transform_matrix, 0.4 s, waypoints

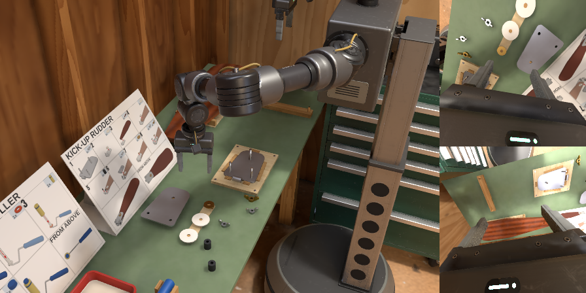R 313 -45 439, 0 0 -100, 0 100 0, 110. L 422 467 177, 0 0 -100, 96 29 0, 76. Base. Camera -91 1532 1124, 30 -75 -59, -93 -38 0
right matrix: -1.000 0.000 -0.001 0.313 0.000 1.000 0.001 -0.045 0.001 0.001 -1.000 0.439; gripper: 0.110
left matrix: -0.293 0.956 -0.003 0.422 0.956 0.293 -0.004 0.467 -0.002 -0.004 -1.000 0.177; gripper: 0.076
base: 0.000 0.000 0.000

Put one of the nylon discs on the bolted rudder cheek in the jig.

right matrix: -1.000 0.000 -0.001 0.313 0.000 1.000 0.000 -0.045 0.001 0.000 -1.000 0.438
left matrix: 0.014 1.000 0.001 0.387 1.000 -0.014 -0.002 0.513 -0.002 0.001 -1.000 0.054
